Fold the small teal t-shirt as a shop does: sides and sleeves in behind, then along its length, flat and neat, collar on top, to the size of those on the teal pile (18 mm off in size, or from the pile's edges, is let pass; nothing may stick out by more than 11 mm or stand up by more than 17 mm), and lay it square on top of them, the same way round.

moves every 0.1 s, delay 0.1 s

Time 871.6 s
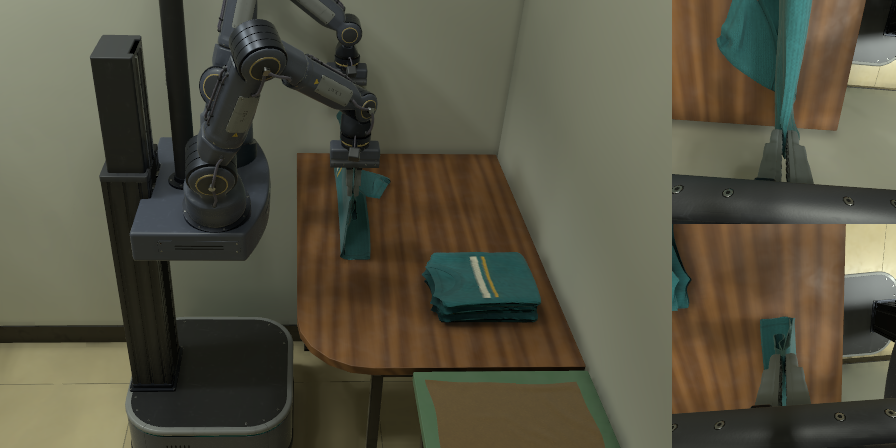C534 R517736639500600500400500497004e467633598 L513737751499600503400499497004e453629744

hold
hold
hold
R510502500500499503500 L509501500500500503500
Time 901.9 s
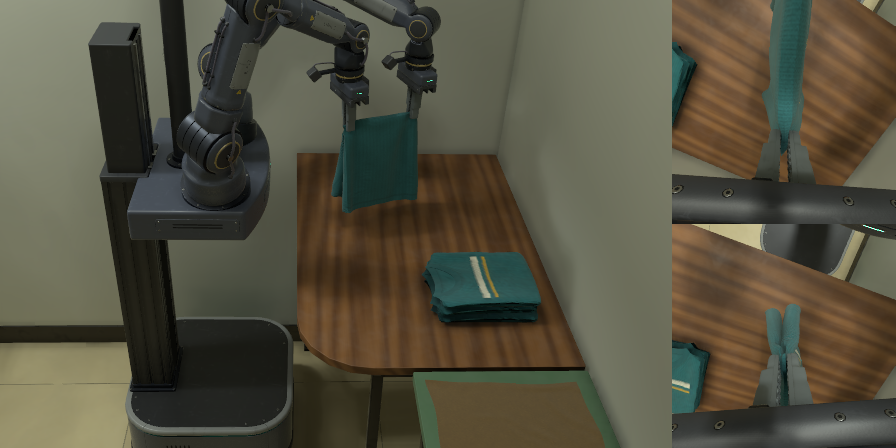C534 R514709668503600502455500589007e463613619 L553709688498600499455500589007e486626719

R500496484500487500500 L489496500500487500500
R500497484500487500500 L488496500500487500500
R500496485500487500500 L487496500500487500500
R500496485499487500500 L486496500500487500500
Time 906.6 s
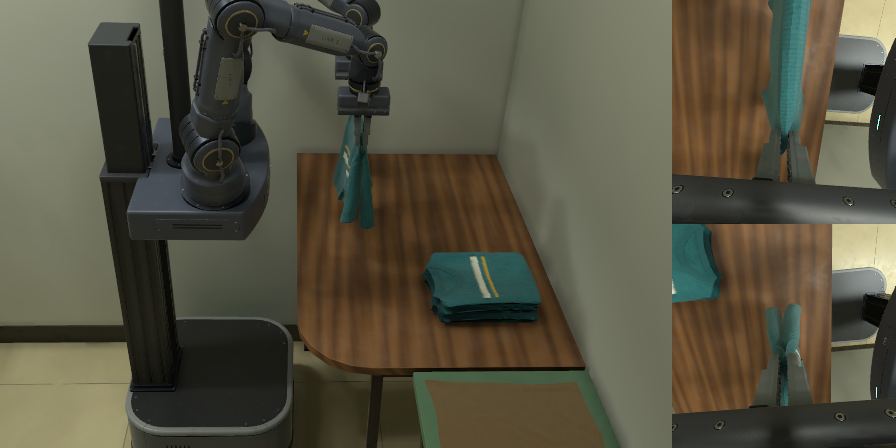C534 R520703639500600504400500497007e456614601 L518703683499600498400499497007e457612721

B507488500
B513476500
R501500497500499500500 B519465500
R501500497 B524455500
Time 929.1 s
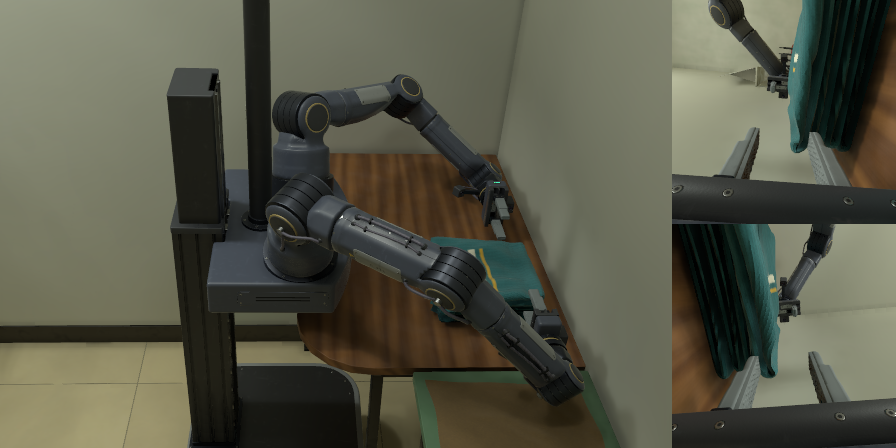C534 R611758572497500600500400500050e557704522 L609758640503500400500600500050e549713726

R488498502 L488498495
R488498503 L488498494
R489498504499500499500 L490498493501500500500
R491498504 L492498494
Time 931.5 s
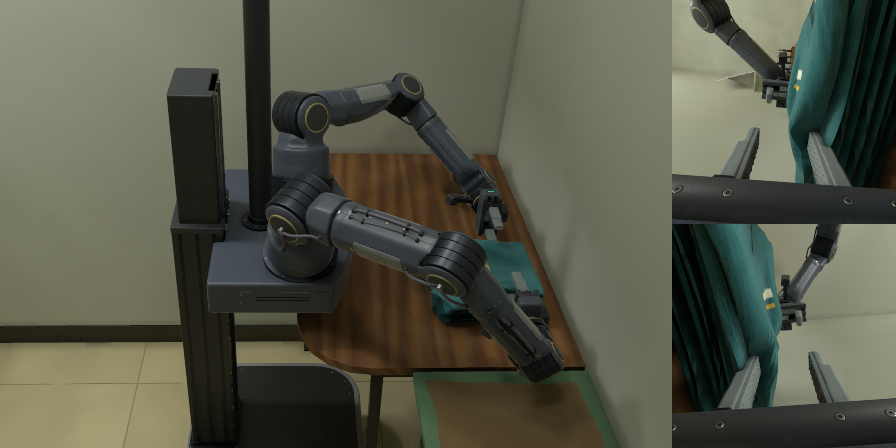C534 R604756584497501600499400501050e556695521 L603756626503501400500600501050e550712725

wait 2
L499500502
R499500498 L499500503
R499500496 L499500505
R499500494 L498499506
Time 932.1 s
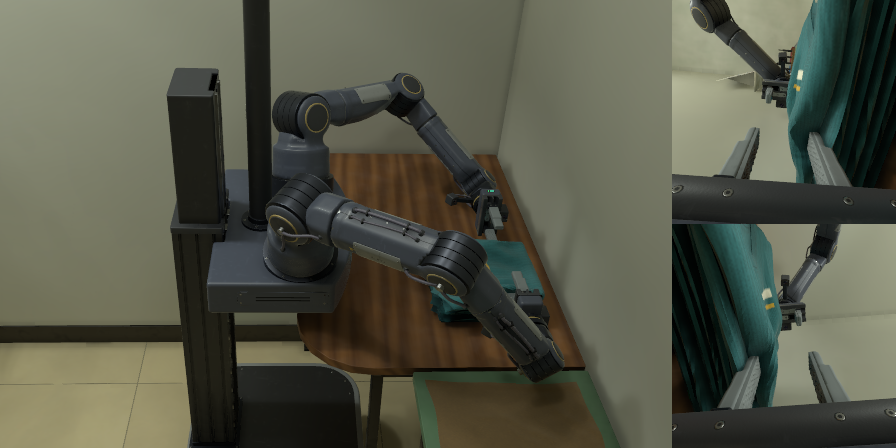C534 R604756584497501600499400501050e556695521 L603756626503501400500600501050e550712725

R499499492 L498499508
R499499491 L498500509499500500500
R500499490500501500500 L499500510
R500500490 L498500510
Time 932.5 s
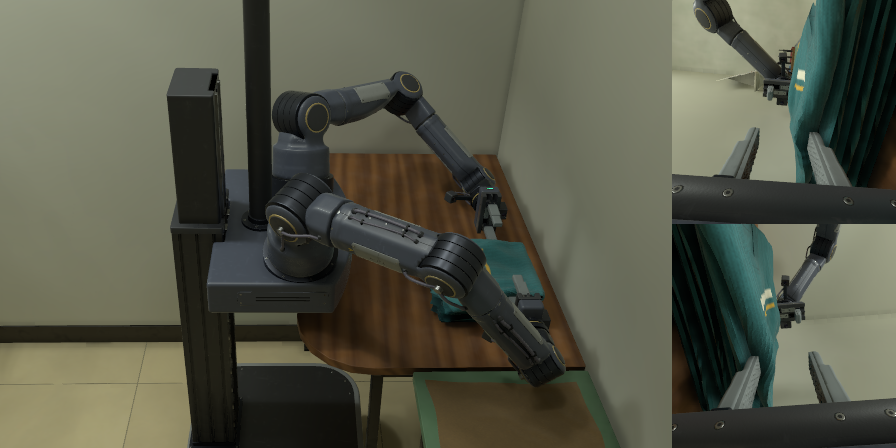C534 R604756581497501600500400501050e555695520 L603756630503500400500600500050e548712727

R500500489501500500500e501504501 L498499511
R499500490 L498500511
R499499490 L499500510
R499499491 L498499509500501500500
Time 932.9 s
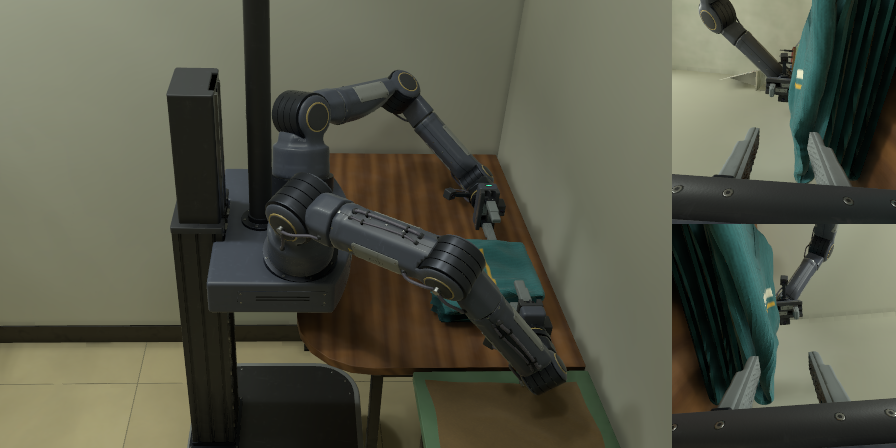C534 R604756576497500600500400500050e555696520 L602756634503500400500600500050e547711728

R497499490 L497499508
R495499490 L494499509
R492499490 L490499508
R489499490 L487499508
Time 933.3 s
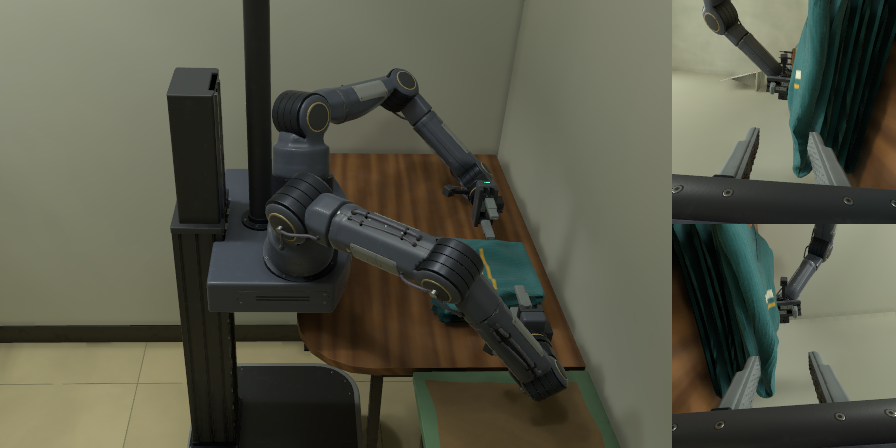C534 R603756572497500600500400500050e554697518 L602756637502500400500600500050e546711730

R487499489 L486500507
R488499490 L486500507
R490499493 L489499505
R493499496 L493499503
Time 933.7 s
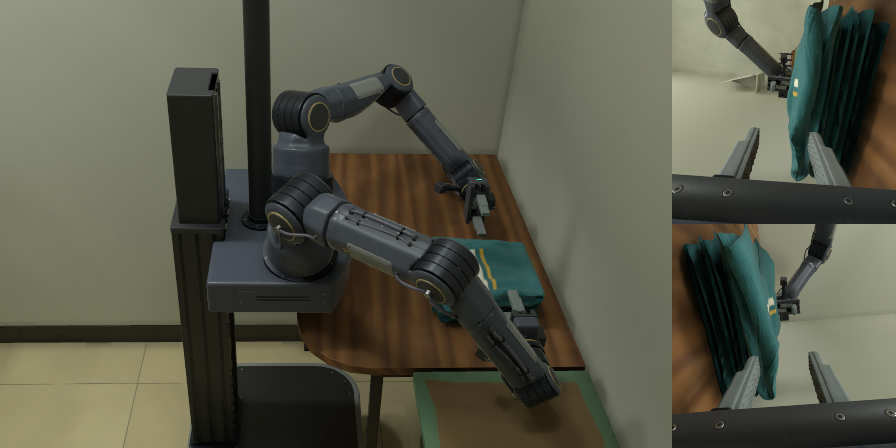C534 R599756568497500600500400500050e551695515 L596756641502500400500600500050e542709734

R495500498 L495499501
hold
hold
hold
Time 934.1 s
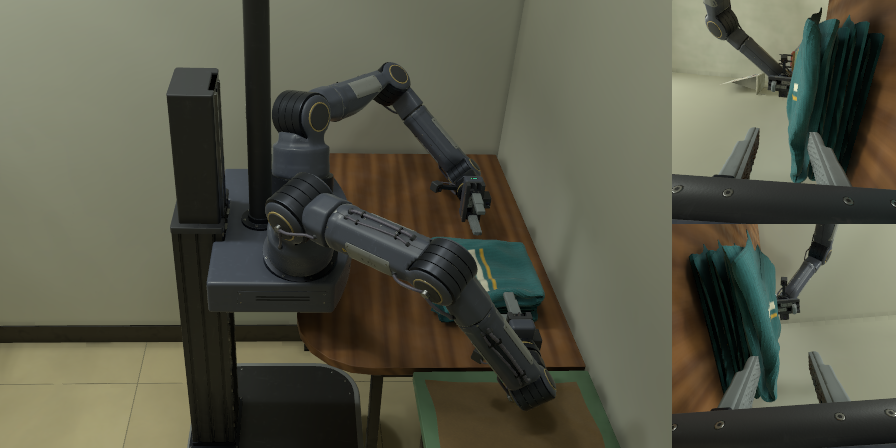C534 R597756567497500600500400500050e550694515 L595756642502500400500600500050e541709735

R496499500 L496500500
R492500499 L492500500
R487501498 L487500499
R482502498 L482501499
R477502497 L477502499
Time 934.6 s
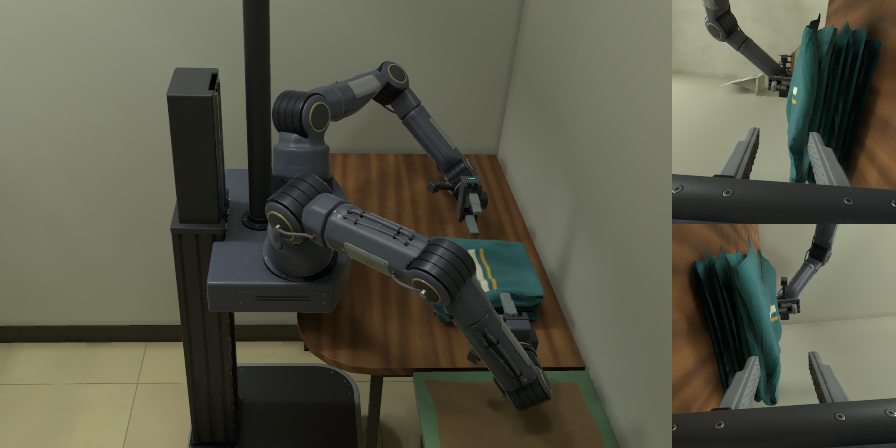C534 R594757566497500600500400500050e549694514 L592756642502500400500600500050e540709736

R475503496 L474501499
R474503496 L474501498500499500500
R474503496 L474501498
R476503496 L476502498
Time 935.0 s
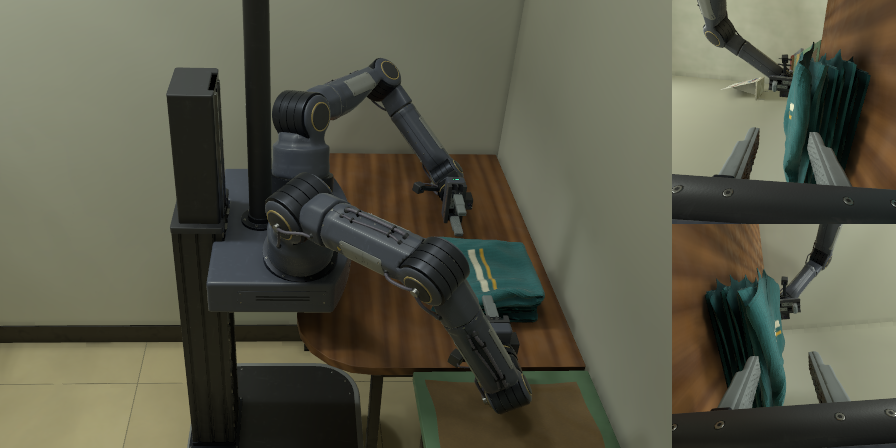C534 R584758565498500600500400500050e545691510 L582757641503500400500600500050e534708740

R479503497 L479502499
R484502498499500501500 L484501499
R490500499 L490500500
L494500500
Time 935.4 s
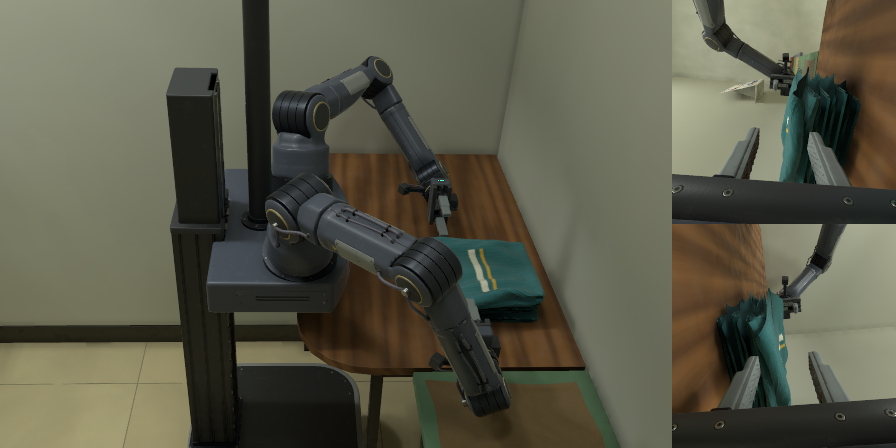C534 R576759564498500600500400500050e542689508 L574758641504500400500600500050e530709743

hold
R499500500
hold
hold
hold
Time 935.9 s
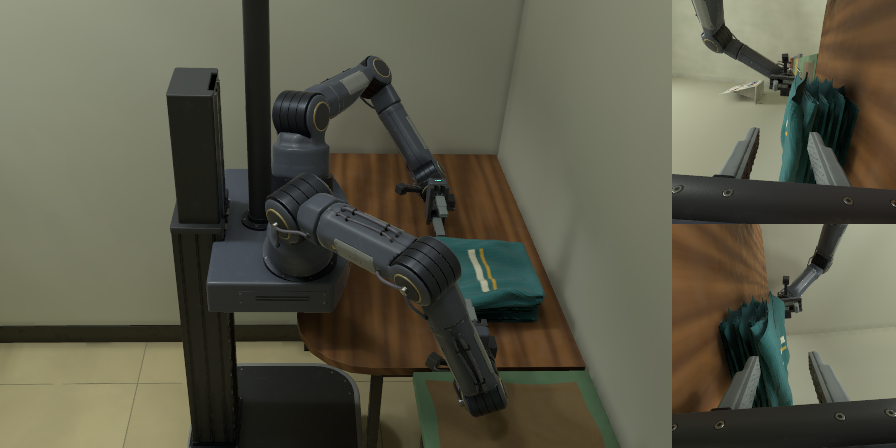C534 R575760564498500600501400500050e542689507 L572758641503500400500600500050e529708744

R499499503 L499499498
R498500506 L500499495
R498500510501499499500 L500498491
R498501512 L499498489
R498501513 L499498488
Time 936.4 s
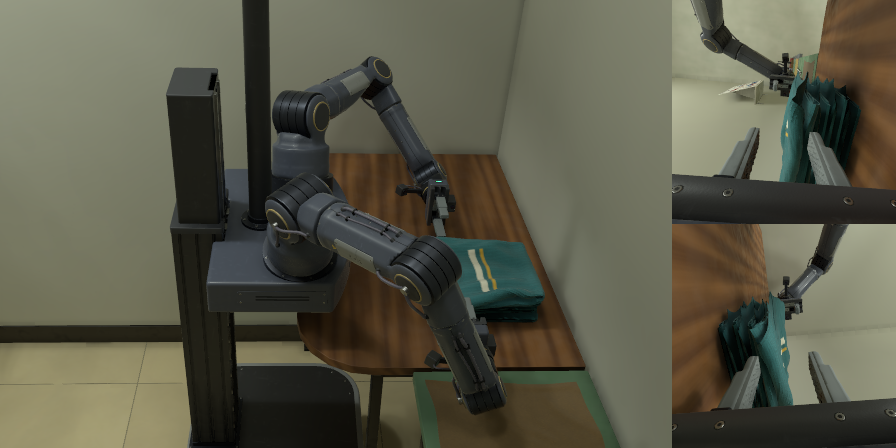C534 R575760566497500600500400500050e542689508 L573758639503500400500600500050e530709743

R498500512 L500498490
R498499510 L500498491
R499499508 L500499493500500499500
R499498507 L499499494
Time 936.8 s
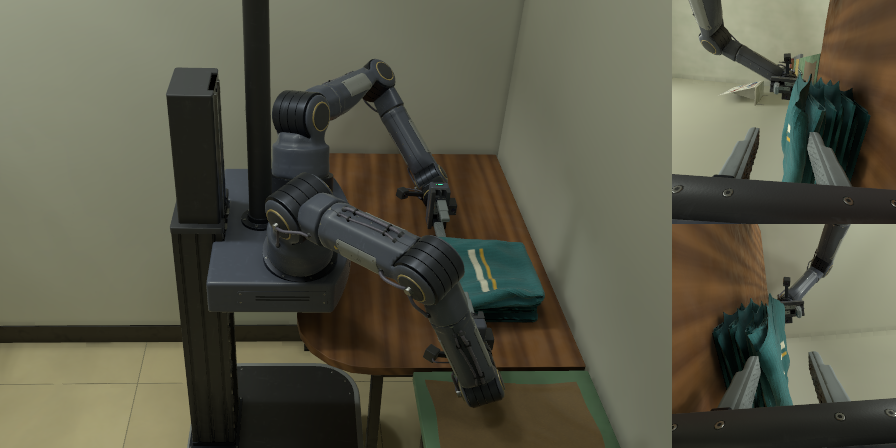C534 R574760571497500600500400500050e543689509 L573758635503500400500600500050e532710742

R499498506 L499499495
R498498505 L500499495
R498499505 L500499495
R499498506 L499500496
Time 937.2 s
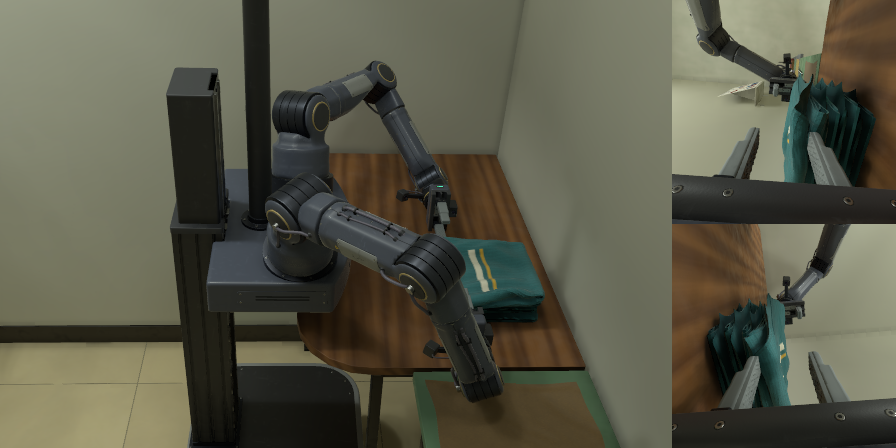C534 R574760574497500600500400500050e544689509 L573757632503500400501600500050e533711741

R499498506 L499500496
R499498506 L499499495
R498498506 L499499495
R499498506 L499499495
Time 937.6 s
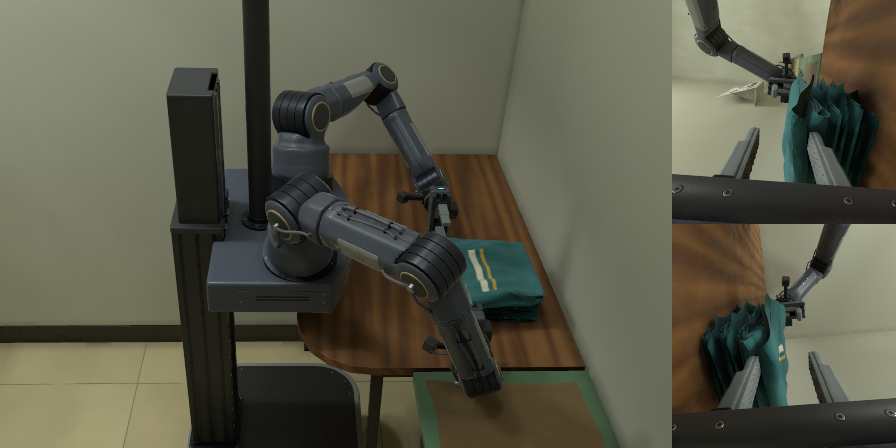C534 R574759576497500600500400500050e544688510 L573757630503500400500600500050e534712740

R499498507 L500499494
R499498508 L500499493
R498498508e504498505 L499500493
R498498508 L499499494
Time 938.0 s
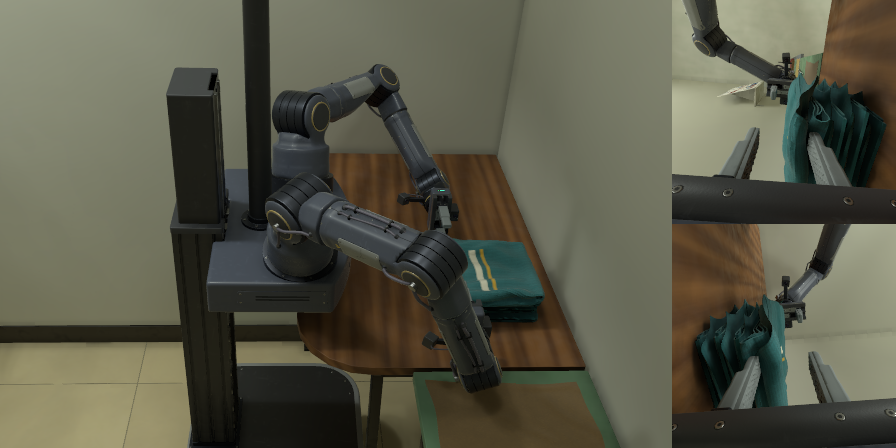C534 R574759579497500600500400500050e545688510 L573757628503500400500600500050e535713739

R499498508 L500499494
R499498507 L500499494
R499498506 L500500495
R499498505 L499499497
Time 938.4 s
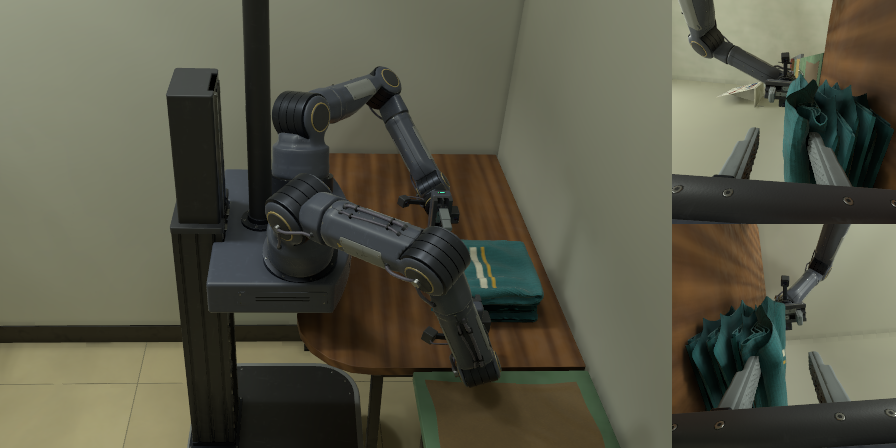C534 R574758582497500600500400500050e546687512 L573757625503500400500600500050e536714738

R499499504 L499499498
hold
hold
hold
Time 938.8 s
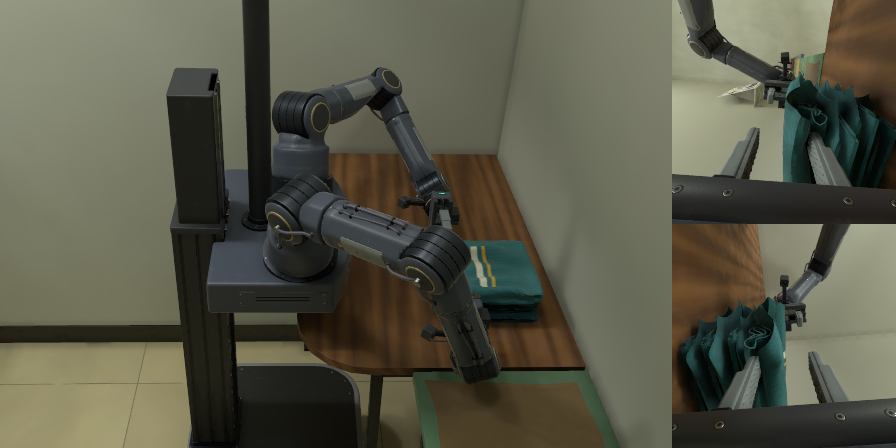C534 R574758583497500600500400500050e546687512 L573757624503500400500600500050e536714738

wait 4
R499500500500500500495 L500501500500500501495
R499501501499500500490 L500502499500501501490
R499502501 L499502499
R499503501500500500486 L499503499500500500486
R499503501
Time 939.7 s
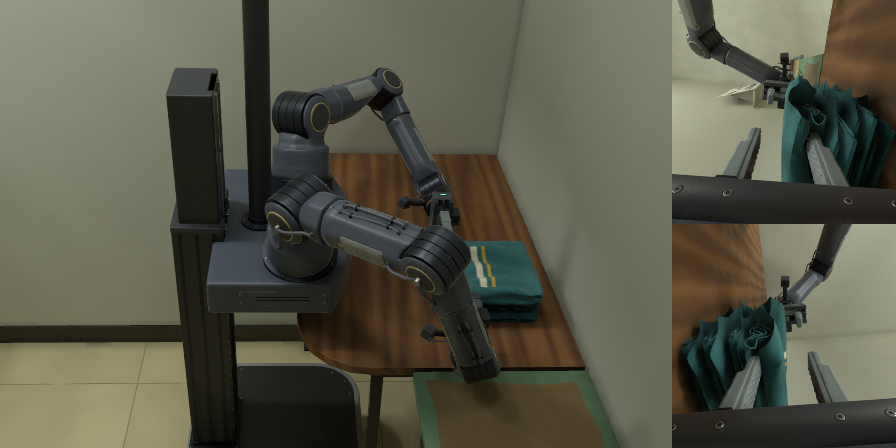C534 R574759583497500600500400500041e546687512 L573758624502500400500600500040e537714738

R499501501500500500495 L499502500500500500495
R499501501
R499502502500500500495 L499502500500500500495
R499502501 L499502499
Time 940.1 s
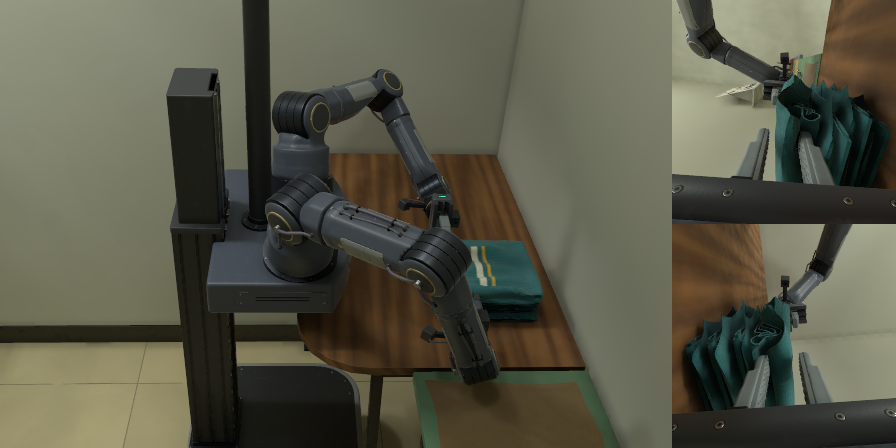C534 R574760584497500600500400500025e547688512 L573759624503500400499600500025e537715737

R499502501500500499494 L499502499500500500495
R499502501 L499502500
R499501501500500500495 L499502500500500500494
R499501501 L499502500
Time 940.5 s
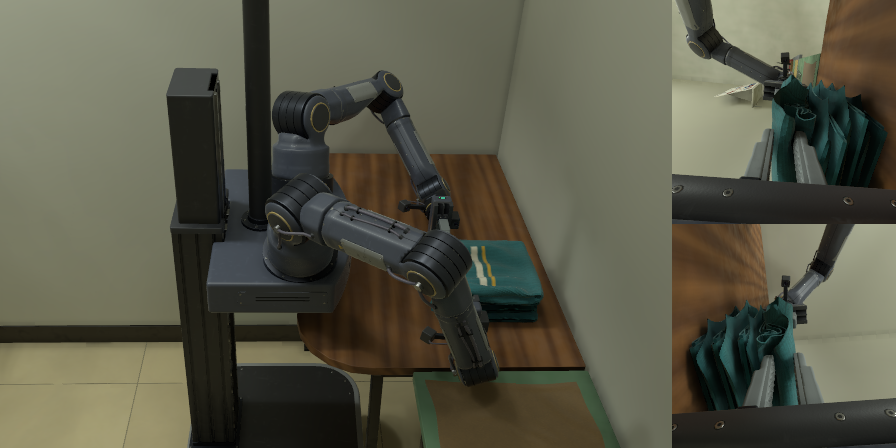C534 R574761584497500600500400500015e547689512 L573760624503500400499600500015e537716737

R499502501500500500495 L499502500500500499496
R499502501 L499502500
R499502501500500500495 L499501500500500500495
R499502501500500500495 L499502500500500500495
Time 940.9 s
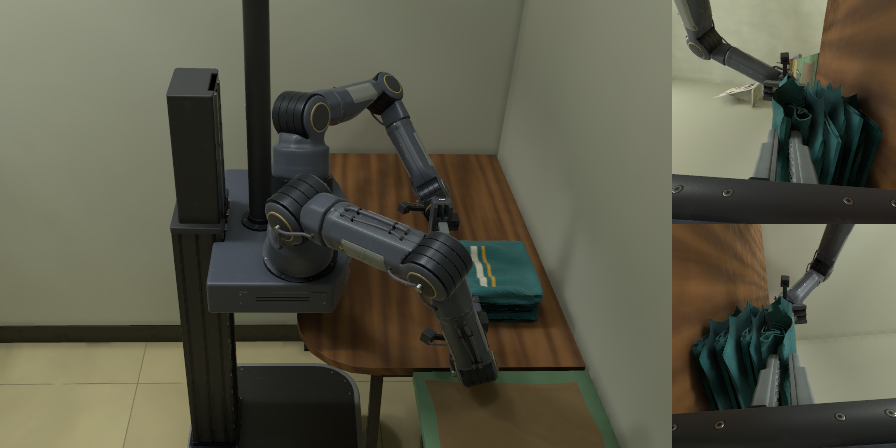C534 R574762585497500600500400500005e547690512 L573761623503500400500600500005e537717737

R499502501
L499501500
hold
L499500500500500500490
